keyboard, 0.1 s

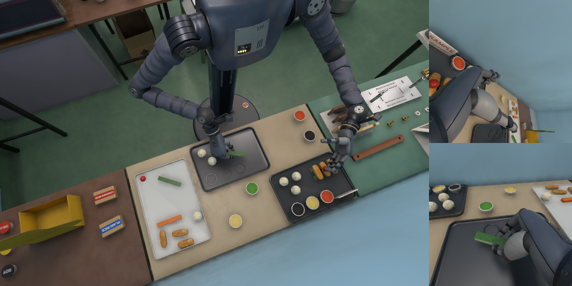R 69 968 265, 58 81 -6, -9 -1 -100, 6, tips 15 31 124, 16 59 126, 7 45 65, -10 42 58, -22 41 53. L 422 819 214, -92 -9 -39, -33 -36 87, 96, tips 15 12 123, 21 -106 124, 4 -106 125, -13 -107 122, -28 -104 102. Base. Camera 1041, -1 95 31, 100 1 0

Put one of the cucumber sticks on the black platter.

R> d9 f3 w8 q4 x6
